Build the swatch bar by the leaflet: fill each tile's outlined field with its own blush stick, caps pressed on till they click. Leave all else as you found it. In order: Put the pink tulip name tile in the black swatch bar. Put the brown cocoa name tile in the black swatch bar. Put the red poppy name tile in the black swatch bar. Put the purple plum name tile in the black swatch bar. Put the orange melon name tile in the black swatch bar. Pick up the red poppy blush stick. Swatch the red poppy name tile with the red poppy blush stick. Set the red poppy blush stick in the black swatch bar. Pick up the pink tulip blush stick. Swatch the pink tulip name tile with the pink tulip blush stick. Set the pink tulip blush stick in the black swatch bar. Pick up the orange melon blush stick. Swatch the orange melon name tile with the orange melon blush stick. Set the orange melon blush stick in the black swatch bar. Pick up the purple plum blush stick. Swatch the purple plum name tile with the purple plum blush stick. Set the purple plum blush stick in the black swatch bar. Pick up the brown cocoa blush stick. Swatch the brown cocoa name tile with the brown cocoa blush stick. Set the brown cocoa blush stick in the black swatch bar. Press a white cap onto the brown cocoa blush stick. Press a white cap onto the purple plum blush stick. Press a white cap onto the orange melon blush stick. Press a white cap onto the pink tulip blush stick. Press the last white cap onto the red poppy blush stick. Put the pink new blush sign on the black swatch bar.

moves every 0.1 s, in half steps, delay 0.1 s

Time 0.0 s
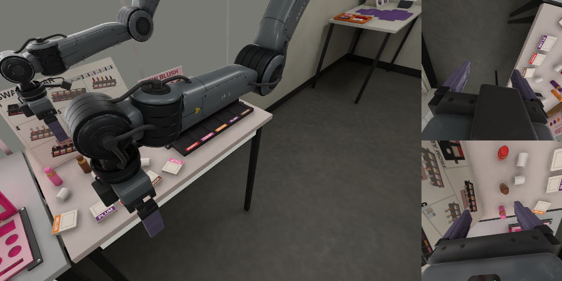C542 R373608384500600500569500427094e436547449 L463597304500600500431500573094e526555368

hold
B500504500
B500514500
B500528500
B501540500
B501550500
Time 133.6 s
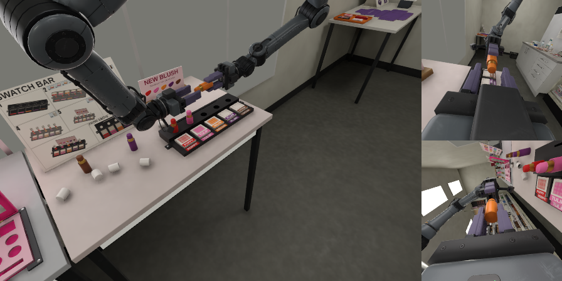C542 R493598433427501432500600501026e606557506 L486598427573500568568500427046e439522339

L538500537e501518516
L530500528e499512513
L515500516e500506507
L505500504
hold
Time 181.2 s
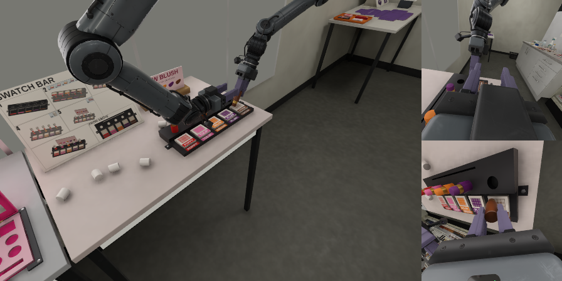C542 R527631466463587466563550559026e615541523 L517605439573500568568500427046e441537355

R518500484
R520500490
R528500511
R538500533
R523500535
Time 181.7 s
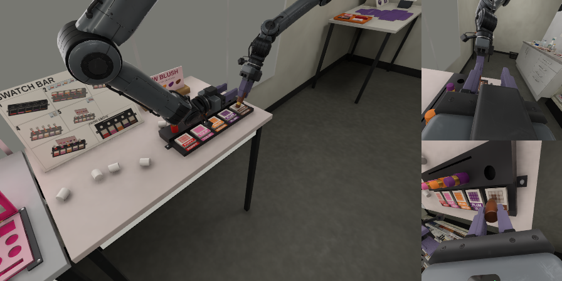C542 R534631468463587466563550559026e621538524 L518605439573500568568500427046e441537355

R495500522
R481500515
R480500510
R472500489
R462500467
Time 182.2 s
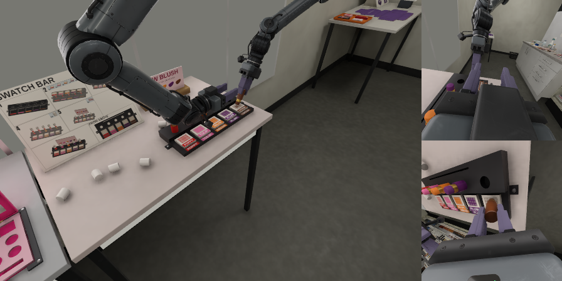C542 R530631471463587466563550559026e618539524 L518605439573500568568500427046e441537355

R478500466
R505500478
R518500484
R519500488
R528500511
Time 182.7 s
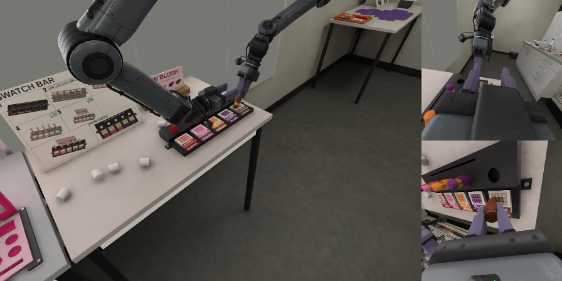C542 R530631465463587466563550559026e617541522 L518605439573500568568500427046e441537355

R539500535
R523500535
R495500522
R481500515
R480500510
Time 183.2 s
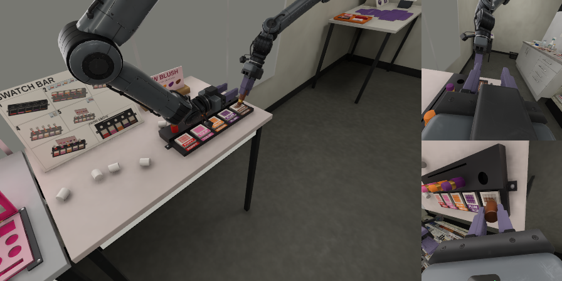C542 R533631471463587466563550559026e621537525 L517605439573500568568500427046e441537355

R472500489
R462500467
R478500466
R503500479
R511500491
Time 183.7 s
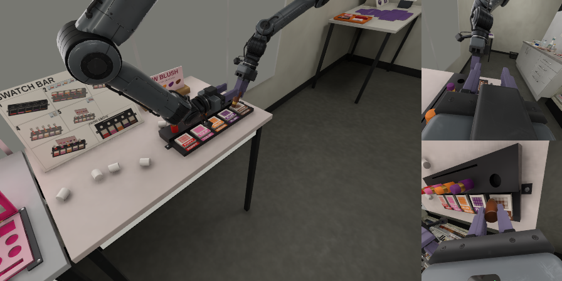C542 R528631466463587466563550559026e616541523 L518605439573500568568500427046e441537355

R503498498
R500484500
R502468503
R507450507
R512440511
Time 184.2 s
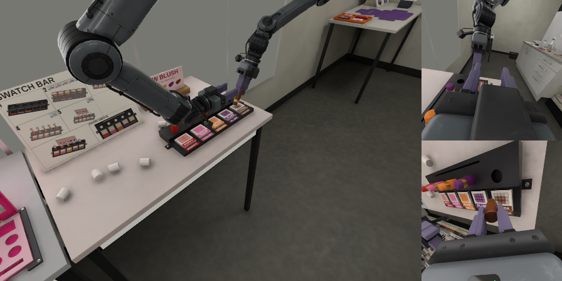C542 R529622467463587466563550559026e618539525 L518605439573500568568500427046e441537355

R510448512
R510464508
R504480502
hold
hold
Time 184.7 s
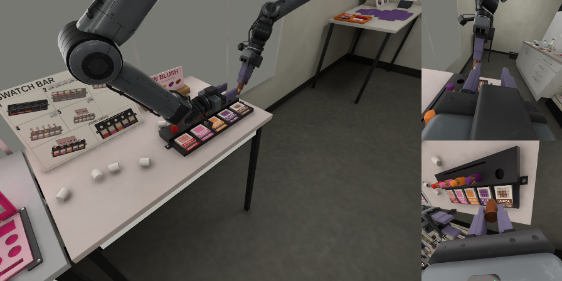C542 R531615468463587466563550559026e621534527 L518605439573500568568500427046e441537355

hold
R499516498
R497530495
R494538490
R492540491
R495542492
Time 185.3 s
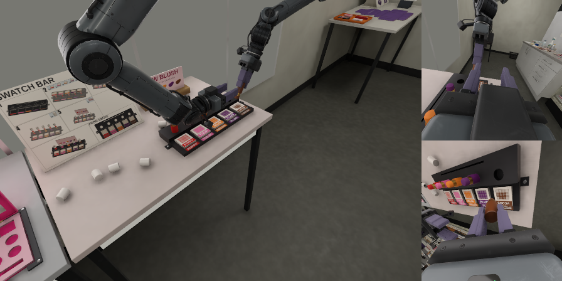C542 R530622467464587466563550559026e619538525 L518605439573500568568500427046e441537355

R495540492e483516492
R497534495e487512494
R498524497
R507512493
R516504492
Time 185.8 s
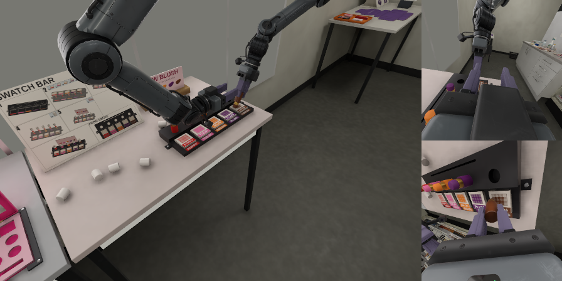C542 R529631465463586466563550559026e617541523 L518605439573500568568500427046e441537355

R533504510
R542504532
R525504536
R499504524
R486504519 L497500499
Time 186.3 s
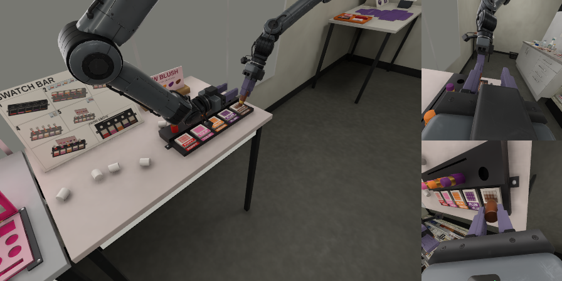C542 R534631470463586465563551559026e622537524 L518605439573500568568500427046e441537355

R479504516503500498500
R470504493
R462504470
R478504466
R505504475
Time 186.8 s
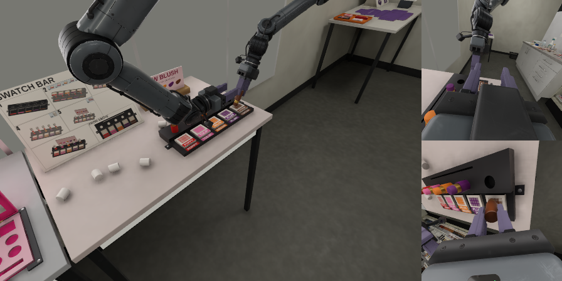C542 R527631468463587466563550559026e615541523 L517605439573500568568500427046e441537355

R519504481
R522504486
R534504509
R544504531
R525504536
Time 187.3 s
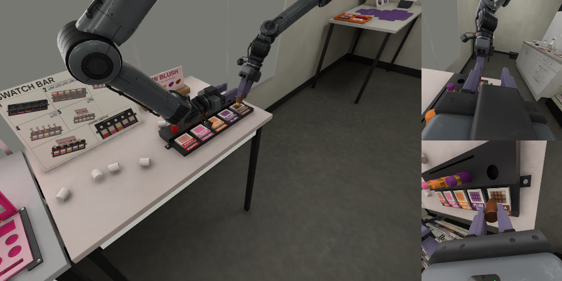C542 R533631466463586465563551559026e621538523 L517605439573500568568500427046e441537355

R497504525
R484504520
R481504515
R471504492
R462504470
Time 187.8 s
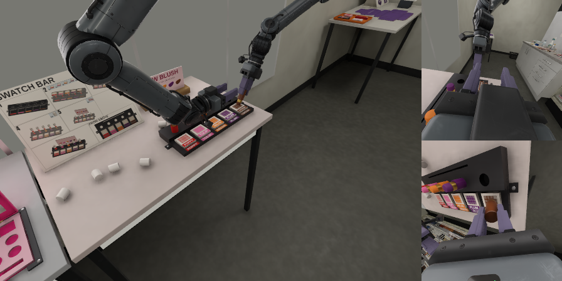C542 R532631471464586465563550559026e618539524 L518605439573500568568500427046e441537355

R477504465
R502504477
R512504490
R508500495
R504488500
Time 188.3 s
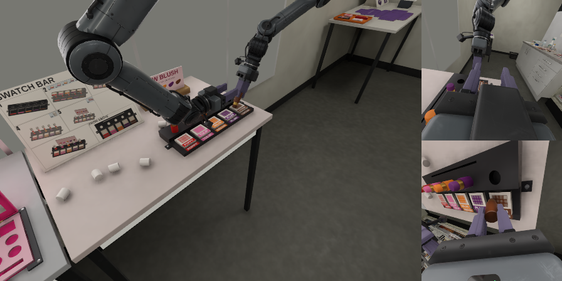C542 R528631466463586466563550559026e616541523 L518605439573500568568500427046e441537355

R504468502
R507448507
R512440511
R510448512
R507464507
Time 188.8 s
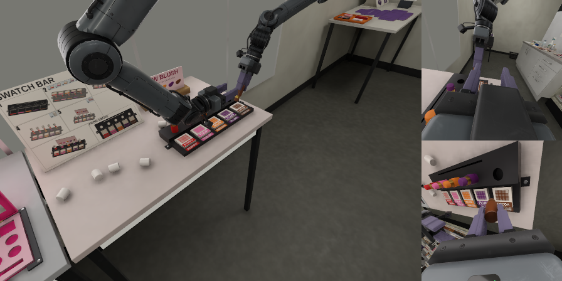C542 R531619467464587466563550559026e620535527 L518605439573500568568500427046e441537355

R504482502
hold
hold
R500500500
R500502500
R496514498
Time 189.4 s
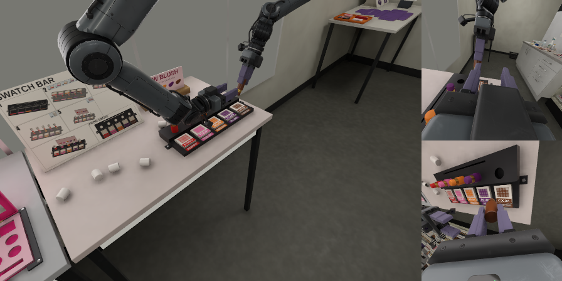C542 R531616468464587466563550559026e621534527 L518605439573500568568500427046e441537355

R494528494
R492536491
R492540491
R492542491
R493540493
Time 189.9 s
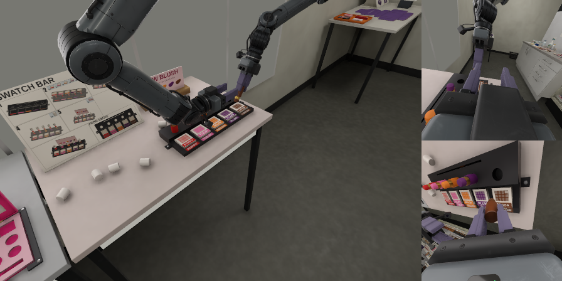C542 R529626466464587466563550559026e618540524 L518605439573500568568500427046e441537355

R495532496
R500522496
R507512493
R515504490
R533504510e520482509
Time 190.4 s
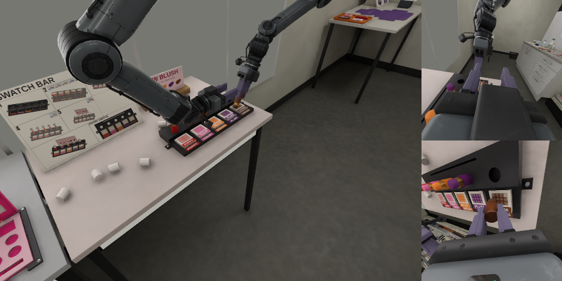C542 R530631464463586466563550559026e618542522 L517605439573500568568500427046e441537355

R542504532
R525504536
R499504524
R484504520
R480504517
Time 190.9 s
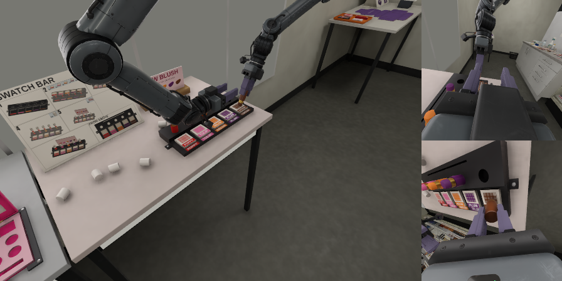C542 R533631470464586465563551559026e620537525 L518605439573500568568500427046e441537355

R470504493
R462504470
R478504466
R505504475
R519504481
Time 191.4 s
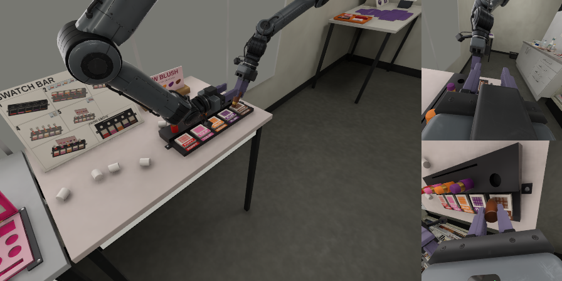C542 R528631466463587466563550559026e616541523 L517605439573500568568500427046e441537355

R522504486
R534504509
R542504532
R524504537
R497504525
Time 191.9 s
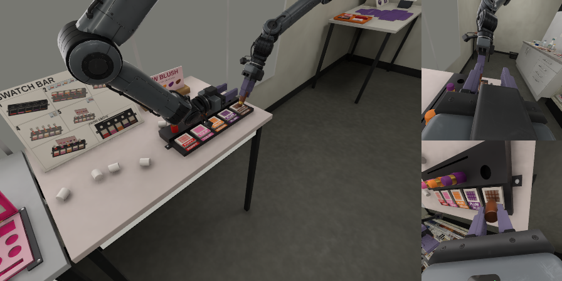C542 R535631469463586465563551559026e622538524 L518605440573500568568500427046e441537355

R484504520
R482504516
R472504494
R462504470
R477504465
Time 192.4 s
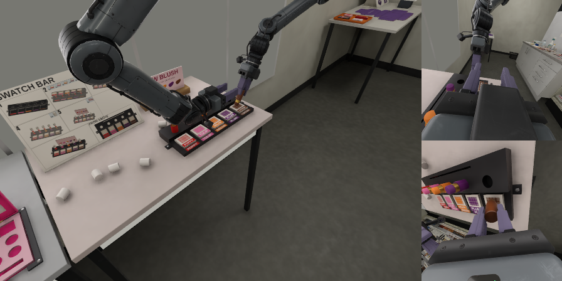C542 R528631468464587466563550559026e616541523 L518605440573500568568500427046e441537355

R502504477
R512504490
R507500496
R503486498
R503468501
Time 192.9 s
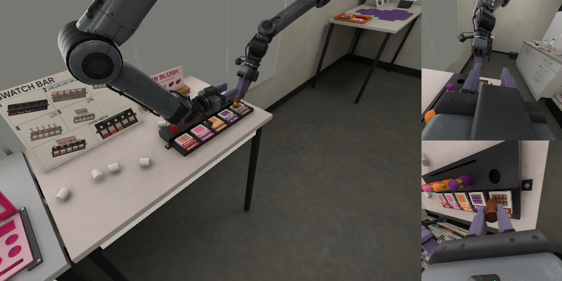C542 R528630465464587466563550559026e616541523 L517605439573500568568500427046e441537355

R508450509
R513440513
R512446511
R507464507
R502482503
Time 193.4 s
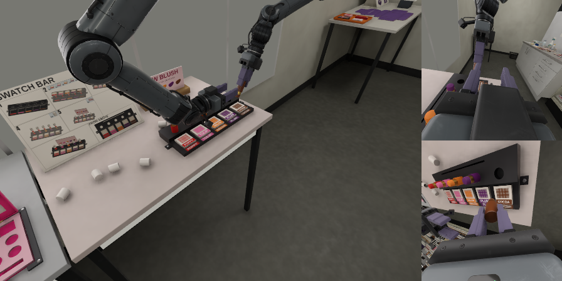C542 R531616468464587466563550559026e620535527 L518605439573500568568500427046e441537355

R501494502
hold
hold
R499498491489500509500
R497492481478498521500
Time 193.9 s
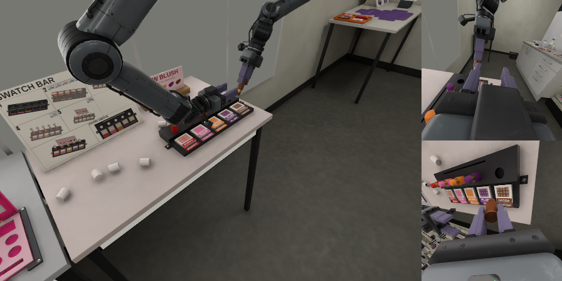C542 R531615467462585463562553558026e622534527 L517605439573500568568500427046e441537355

R498486471468498535500
R498482463455500545500
R500478462450500551500e536498482
R500474462449498554500
R501474464451498553500
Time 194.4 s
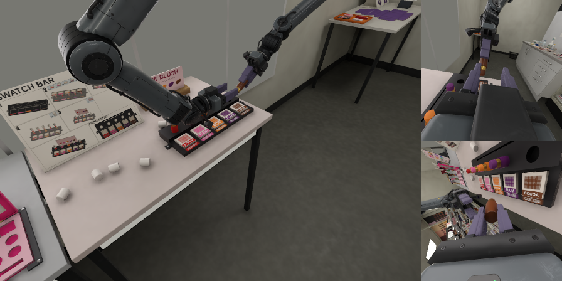C542 R530610457435541436530591529026e632533522 L518605439573500568568500427046e441537355

R505474466452500547500
R505480475462500536500
R502488485476498525500
R500494493489498512500
hold
